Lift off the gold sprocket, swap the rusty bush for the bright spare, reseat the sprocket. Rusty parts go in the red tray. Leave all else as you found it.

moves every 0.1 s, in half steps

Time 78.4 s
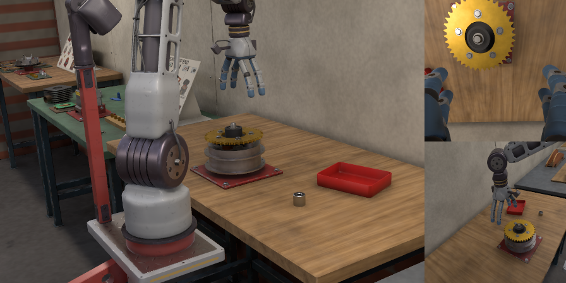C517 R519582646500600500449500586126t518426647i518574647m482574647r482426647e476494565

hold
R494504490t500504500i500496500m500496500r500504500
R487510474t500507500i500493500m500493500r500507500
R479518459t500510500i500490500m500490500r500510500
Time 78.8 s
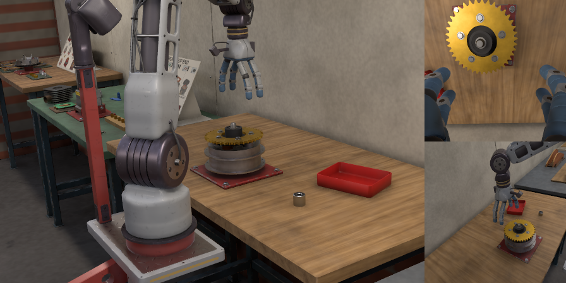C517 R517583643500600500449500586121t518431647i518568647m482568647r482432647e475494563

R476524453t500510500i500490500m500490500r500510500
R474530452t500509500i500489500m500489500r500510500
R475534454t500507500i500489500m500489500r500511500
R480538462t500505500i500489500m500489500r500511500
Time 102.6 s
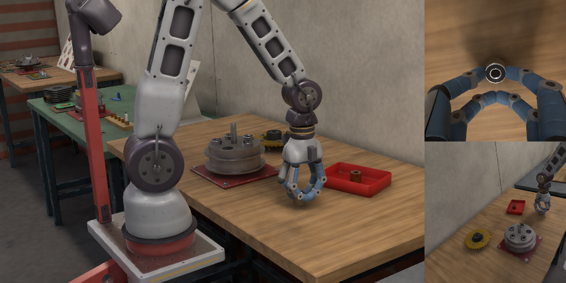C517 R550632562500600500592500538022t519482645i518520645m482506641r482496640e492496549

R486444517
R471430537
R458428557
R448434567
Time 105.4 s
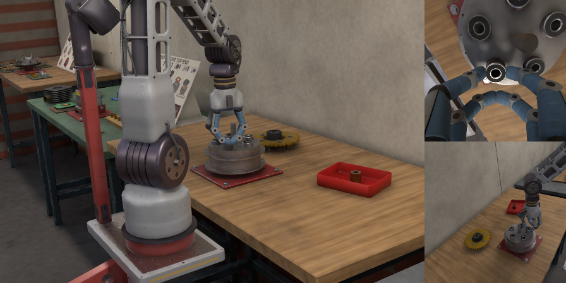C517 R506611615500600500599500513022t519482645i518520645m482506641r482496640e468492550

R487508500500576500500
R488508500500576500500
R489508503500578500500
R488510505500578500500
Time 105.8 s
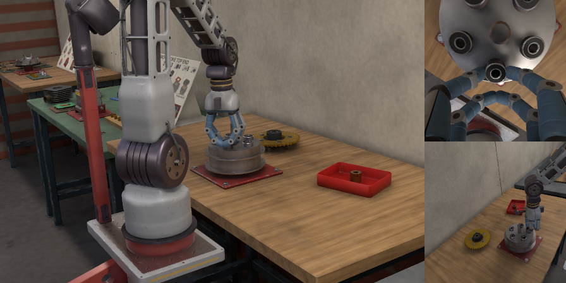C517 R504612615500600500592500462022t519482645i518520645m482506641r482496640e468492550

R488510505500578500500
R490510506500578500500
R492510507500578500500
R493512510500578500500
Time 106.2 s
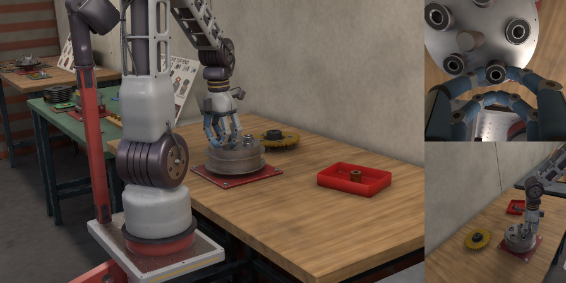C517 R503613617501600501561500420022t519482645i518520645m482506641r482496640e468492551

R492512507499574502500
R494510503499550502500
R497508501
hold
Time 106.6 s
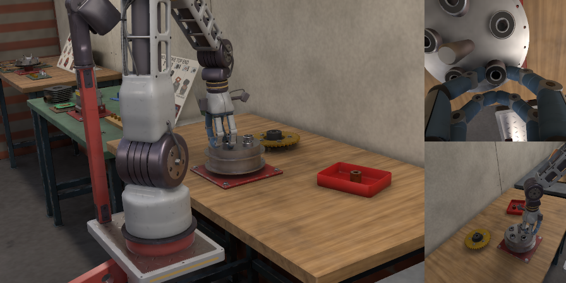C517 R502614618501600501536500407022t518482645i518520645m482506641r482496640e468492552

hold
R499502497t500515494i500477491m500486493r500513493
R499500497t499500500i500499500m500499500r500501500
R498500499t500499500i500501500m500501500r500499500
R498498499
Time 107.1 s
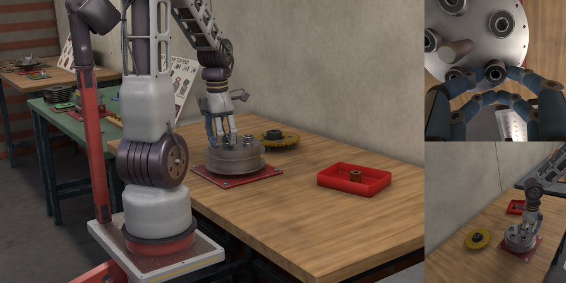C517 R502614618500600500536500407026t518480646i518522646m482508642r482494641e468492552

R498478499t501500499m500500499r500500499
R501460498i500500499
R500464500t500496500i500504500m500504501r500495501
Rt500494501i500505500m500512503r500487503
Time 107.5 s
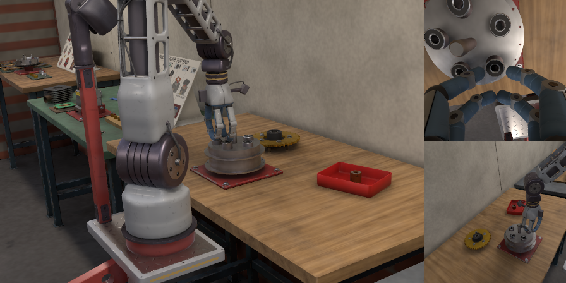C517 R501608618500600500536500407030t519478645i518524645m482510642r482492641e466491548

Ri500504501m500514504r500484504
Rm500513504r500485504
Rm500509503r500490503
Rt500502501i500498501m500499502r500501502
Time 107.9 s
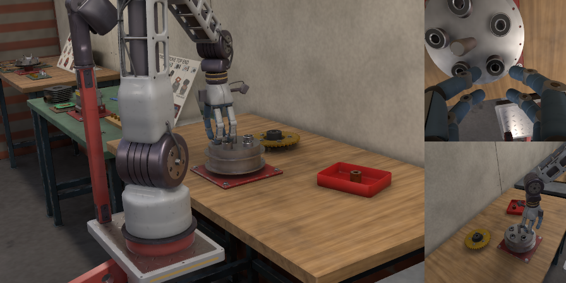C517 R501608618500600500536500407036t519474646i518527646m482524646r482476646e466491548

Rt500504501i500496501r500503501
Ri500495500
Rt500505500i500494500m500495500r500505500
Rt500506500i500494500m500494500r500505500
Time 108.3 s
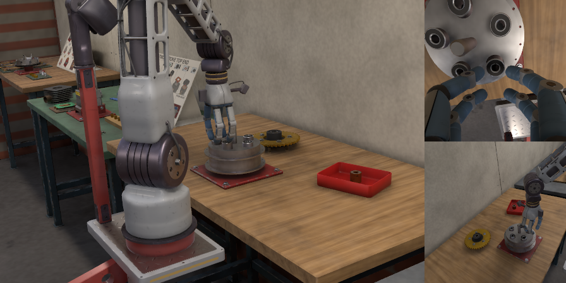C517 R501608618500600500536500407026t519479647i518521647m482519647r482481647e466491548

Rt500506500i500495500r500505500
Rt500506500i500494500m500494500r500505500
Rt500506500i500494500m500494500r500505500
Rt500506500i500494500m500494500r500505500
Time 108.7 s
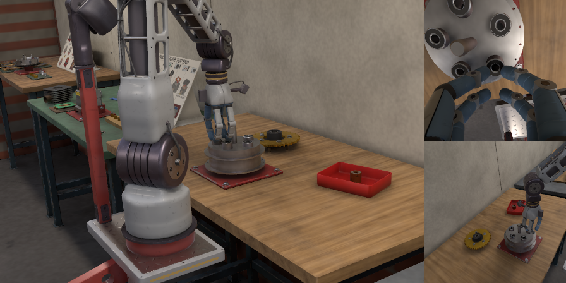C517 R501608618500600500536500407012t519487647i518515647m482512647r482487647e466491548

Rt500506500i500494500m500494500r500505500
Rt500506500i500494500m500494500r500505500
Rt500506500i500494500m500494500r500505500
Ri500494500r500505500
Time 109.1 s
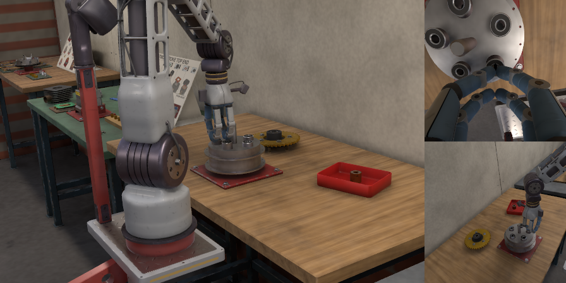C517 R501608618500600500536500407000t519494647i518509647m482506647r482492647e466491548

Rt500504499i500494498m500494498r500505498
R500502500t500514493i500480490m500480489r500519490
Rt500515492i500479489m500479488r500521489
Rt500510495i500486493m500486493r500514494
R500502500t500503498i500495498m500495498r500505498
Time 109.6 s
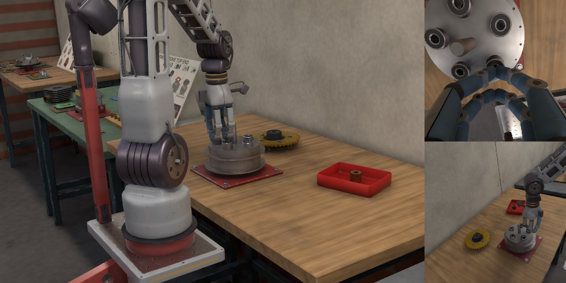C517 R501608618500600500536500407000t519496646i518506647m482504646r482494646e466491548

Rm500496498r500504498
R500502500t500502499i500496498
R500502500
hold
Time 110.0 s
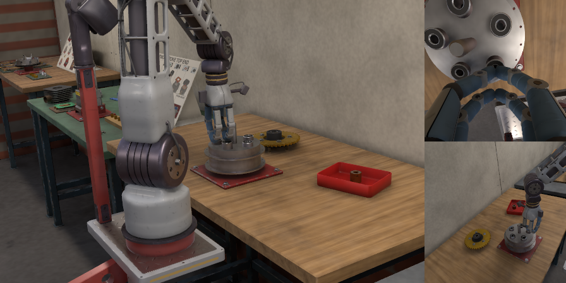C517 R501609618500600500536500407000t519494647i518507647m482505647r482493646e466492548

R500506500t500503498
R501510498r500504498
R501512498
R499514497t500507496i500490495m500489494r500511495
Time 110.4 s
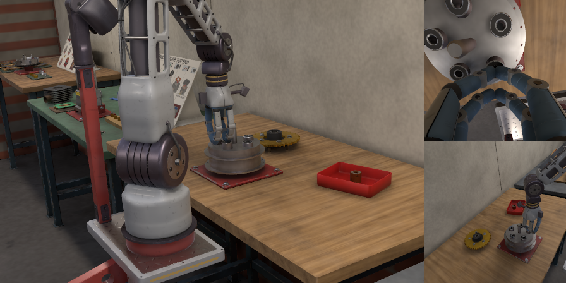C517 R501610618500600501536500407000t519495646i518507646m482505647r482493646e467492549

R499518497t500518491i500476486m500475485r500525486
R499522497t500527483i500463473m500463472r500538473
R498524495t500528482i500460470m500461469r500540470
R498526495m500461469
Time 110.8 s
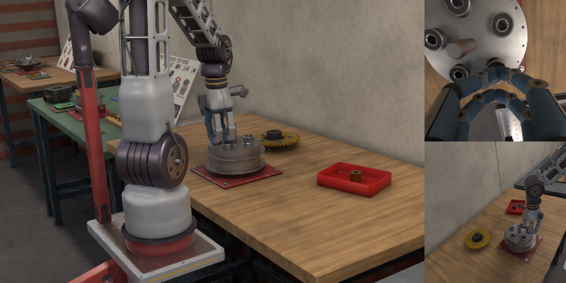C517 R501611618501600501536501407000t519497644i518506645m482504646r482495645e467492549

R498528495
R498530495t500525485i500463474m500463473r500536474
R498526492t500521489i500467480m500467479r500532480
R498526492t500522489i500466479m500467478r500533479
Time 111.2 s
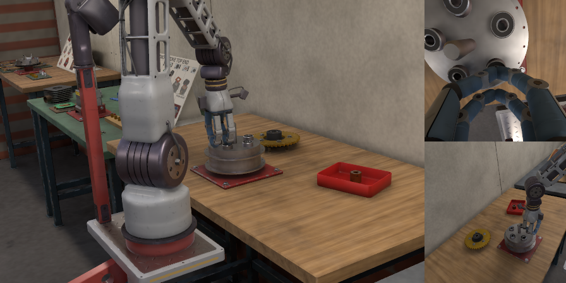C517 R501612618502600502536501407000t519497644i518506645m482504646r482495646e467492550

Rt500522488i500465478m500466477r500534478
Rt500523487i500464477m500465475r500535476
Rt500524486i500463475m500464474r500536475
R498524492t500523486i500464475
R498506492t500511493i500477486m500478485r500522485
R499484493t500486501i500506498m500508498r500493498
R502448501t500469502i500528501m500530501r500472501
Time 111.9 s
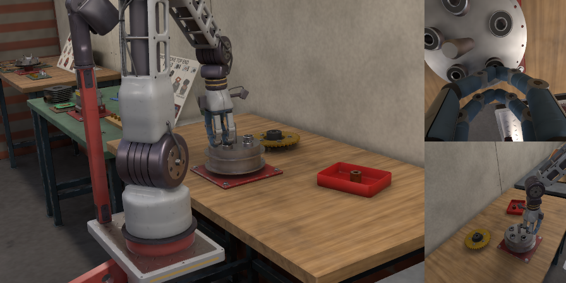C517 R501612617501600501536501407000t519496645i518506645m482504646r482494646e467492549

R510416515t500469502i500531502m500532502r500470502
R524408536m500526502
R537418557
R550442580
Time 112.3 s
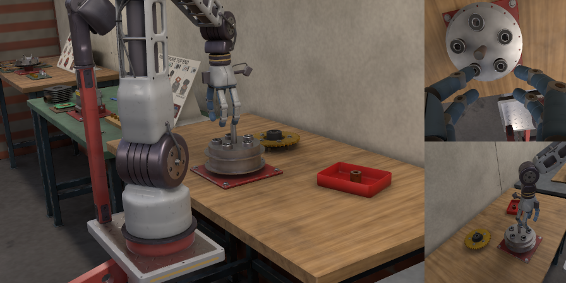C517 R504597622500600500536500407053t519465646i518534647m482534647r482467647e466491547

R559468592
R565494599
R565508599
R565520599
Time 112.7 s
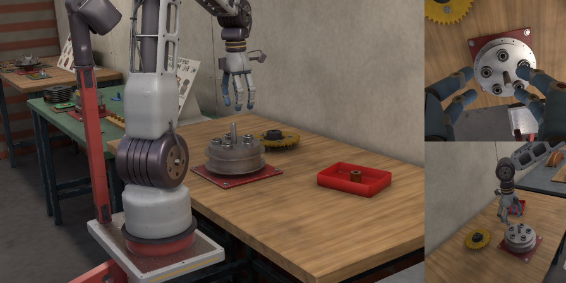C517 R517591642500600500536500407057t519463647i518536647m482536647r482464647e475494565

R563528598
R561536597
R560542594
R559548592
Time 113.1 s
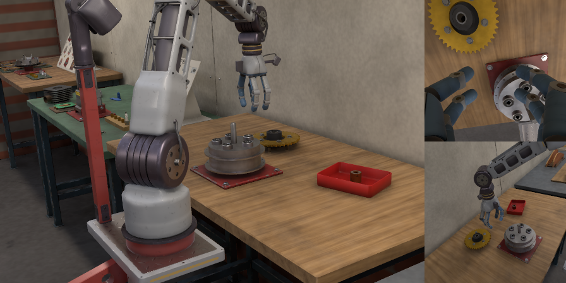C517 R530598662500600500536500407057t519463647i518536647m482536647r482464647e487503584

R559550589
R557556588
R554560582
R542558566
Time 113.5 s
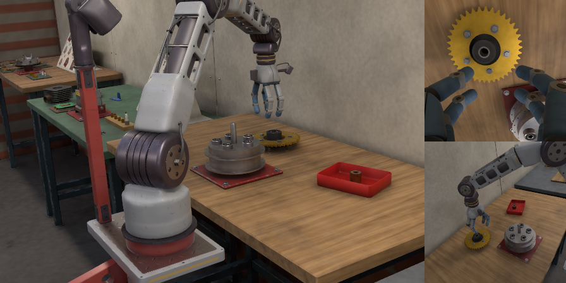C517 R541609679499600500536500407057t519463647i518536647m482536647r482464647e497516601

R529548543
R514528521
R505510507
hold
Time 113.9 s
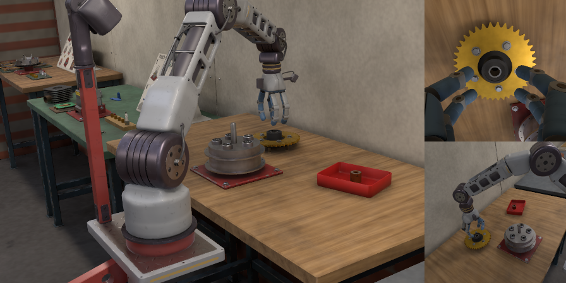C517 R545615685500600500536500407057t519463647i518536647m482536647r482464647e501522607

hold
hold
R500518500
R500538500
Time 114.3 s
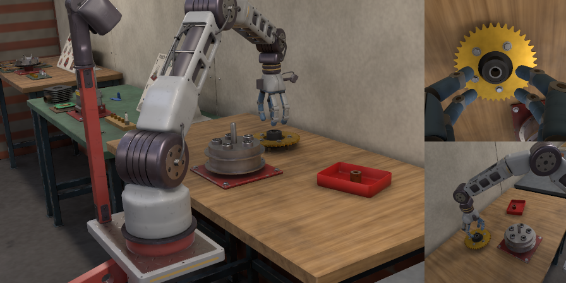C517 R545617685500600500536500407057t519463647i518536647m482536647r482464647e501522607

R500554500
R500552500
R500542500
R501528498
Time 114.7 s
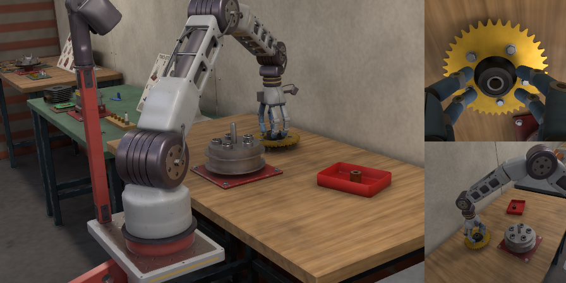C517 R545627685500600500536500407057t519463647i518536647m482536647r482464647e502525610

hold
R500504500
hold
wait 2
R500502500t500503500i500496500m500496500r500504500
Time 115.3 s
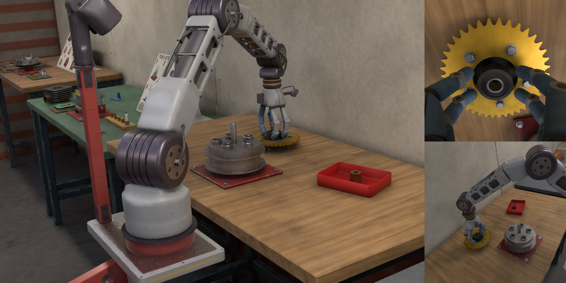C517 R545628685500600500536500407057t519463647i518536647m482536647r482464647e502526610

Rt500507500i500493500m500493500r500507500
Rt500510500i500490500m500490500r500510500
R500502500t500511500i500488500m500489500r500512500
Rt500511500i500488500m500488500r500511500
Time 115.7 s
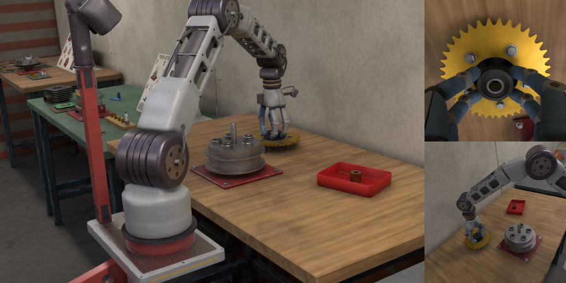C517 R545628685500600500536500407036t519474647i518526647m482526647r482475647e502526610

Rt500507498i500489497m500489497r500511497
Rt500515494i500477491m500479491r500522491
R500500500t500520491i500470486m500472487r500529486
Rt499522491i500467485m500470486r500532485
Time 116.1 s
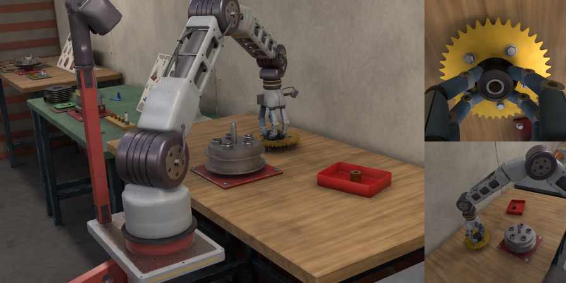C517 R545628685500600500536500407029t519478645i518523646m482521645r482478646e502526610

Rt499523490i500464482m500468484r500535482
Rt499522491i500466484m500469486r500533484
Rt499517493i500472488m500475490r500527488
hold
R500494500
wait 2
R499472497t499521491i500466484m500470486r500533484
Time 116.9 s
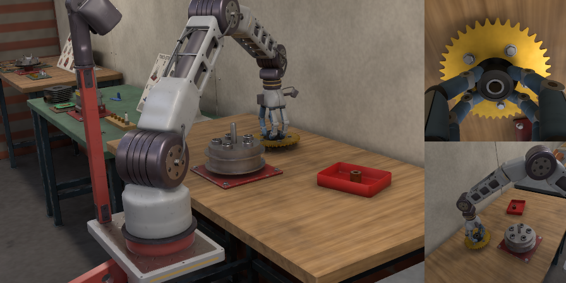C517 R545628685500600500536500407029t519478645i518523646m482521646r482478646e502526610

R497448494t499524489i500463481m500466483r500536481
R486418479500502500500t499525488i500461479m500464481r500538479
R475404462r500538480
R463402443m500465482
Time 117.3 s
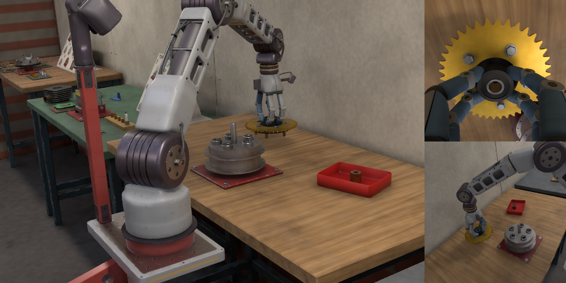C517 R542613680500600500535500406028t519478645i518523646m482521645r482478646e499519604

R458412431t499525489
R454422425
R452426421
R448434419
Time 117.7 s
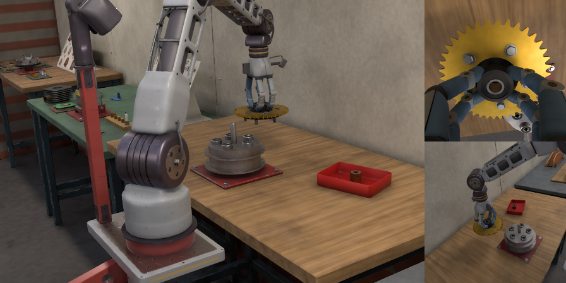C517 R533598665500600500535500406028t519478645i518523646m482521645r482478646e490506589

R446438416
R445444413
R443450412
R442460409500502500500
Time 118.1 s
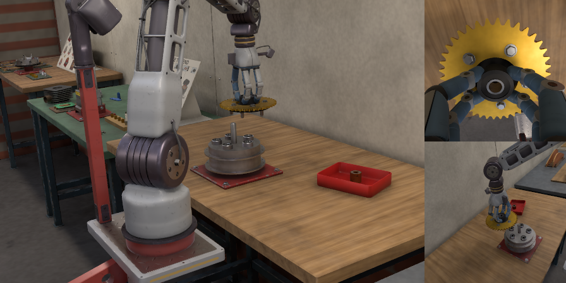C517 R521588648500600500535500406028t519478645i518523646m482521645r482478646e479496571

R442470409
R448490419
R458512434
R473532458
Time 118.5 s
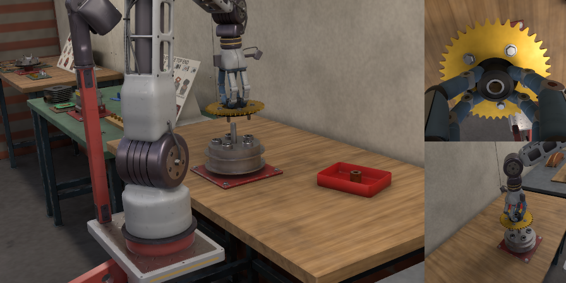C517 R512588632500600501534501406028t519478645i518523646m482521645r482478646e470492555

R486536479
R496526495
hold
hold
